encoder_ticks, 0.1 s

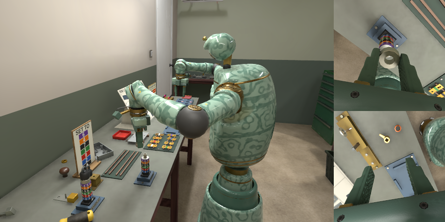R joints 135 82 -114 120 -121 119 -78, 395 -397 199, 0 0 -100, -97 26 0, 50. L joints 100 75 -82 117 134 -119 112, 426 361 172, 0 -1 -100, 49 -87 1, 30. Torso joints 264. Base. Camera 134 1109 558, 22 -93 -30, -97 -23 0
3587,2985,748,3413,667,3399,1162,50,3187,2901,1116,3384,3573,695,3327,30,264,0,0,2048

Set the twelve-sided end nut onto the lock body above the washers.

3587,2985,748,3413,667,3398,1162,50,3223,2914,1093,3416,3595,688,3574,0,264,0,0,2048
